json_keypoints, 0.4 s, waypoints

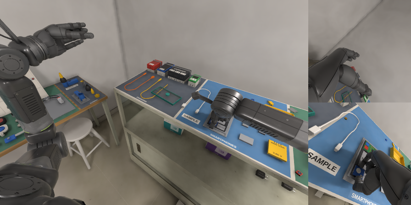R 527 -76 11, -4 -1 -100, 96 -26 -4, 15, tips 17 26 107, 17 67 108, 6 45 64, -10 42 57, -22 41 52. L 412 407 376, 80 -59 -1, -59 -80 -4, 96, tips 15 12 123, 21 -106 124, 4 -106 125, -13 -107 122, -28 -104 102. Base. Head 22 40. Camera 72 34 466, 70 28 -65, 37 -93 0
{"right": {"points": [532.0, -74.7, 131.1, 510.0, -71.8, 11.9, 543.9, -81.1, 10.6], "thumb": [17.1, 25.7, 106.5], "index": [17.5, 67.2, 108.4], "middle": [6.2, 44.6, 64.2], "ring": [-10.4, 42.5, 57.2], "little": [-21.9, 41.4, 51.8]}, "left": {"points": [315.8, 478.1, 376.3, 377.8, 360.2, 373.1, 446.7, 453.3, 378.2], "thumb": [15.0, 12.0, 123.1], "index": [21.1, -105.7, 124.2], "middle": [4.0, -106.2, 125.3], "ring": [-12.6, -106.9, 121.5], "little": [-28.2, -104.4, 102.2]}, "base": [0.0, 0.0, 0.000], "head": [0.384, 0.706]}

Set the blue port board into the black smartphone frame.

{"right": {"points": [523.3, -79.3, 128.0, 520.4, -72.3, 7.9, 539.7, -77.6, 8.7], "thumb": [16.9, 28.6, 105.0], "index": [18.2, 62.1, 106.6], "middle": [6.2, 44.7, 64.2], "ring": [-10.5, 42.7, 57.1], "little": [-21.3, 40.6, 52.3]}, "left": {"points": [315.6, 478.1, 376.2, 377.6, 360.2, 373.2, 446.6, 453.3, 378.2]}}
